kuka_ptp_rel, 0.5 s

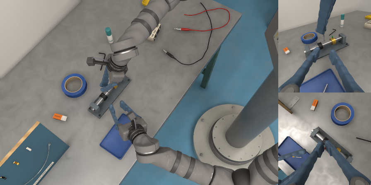R joints 80 13 -84 69 -144 86 21, 721 -14 130, 43 8 -90, 21 -98 1, 4. L joints 32 24 -29 82 -111 55 -84, 674 59 87, 48 -81 -35, -87 -40 -28, 30. Camera 525 472 1093, 5 -42 -90, -100 2 -7

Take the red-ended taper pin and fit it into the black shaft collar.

R: PTP_REL {A1 -0.62, A2 -3.30, A3 0.50, A4 -7.60, A5 1.80, A6 -2.14, A7 -3.41}
R: GRIP(0.0)
